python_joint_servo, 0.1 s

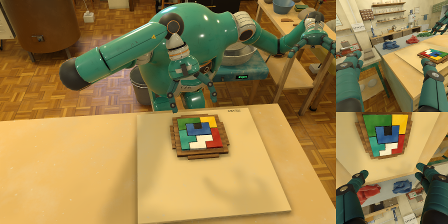R joints 118 80 -43 131 100 -97 8, 434 -160 189, 44 15 -88, 21 94 26, 106, tips 0 -62 146, 12 61 147, -12 61 147. L joints 14 54 61 137 -71 59 -115, 406 315 228, 75 -66 -7, -65 -72 -23, 126, tips 0 75 145, 12 -74 147, -12 -74 147. Torso joints 359. Base. Camera 950 -445 745, -65 25 -71, 37 93 0
right.servo_j([2.055, 1.397, -0.752, 2.291, 1.745, -1.690, 0.137])
right.gripper.move(0.106)
right.move_thumb(0.000, -0.062, 0.146)
right.move_index(0.012, 0.061, 0.147)
right.move_middle(-0.012, 0.061, 0.147)
left.servo_j([0.243, 0.935, 1.068, 2.382, -1.244, 1.032, -2.015])
left.gripper.move(0.126)
left.move_thumb(0.000, 0.075, 0.145)
left.move_index(0.012, -0.074, 0.147)
left.move_middle(-0.012, -0.074, 0.147)
torso.move(0.359)
base.move(0.000, 0.000, 0.000)

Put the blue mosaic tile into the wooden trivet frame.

finish()
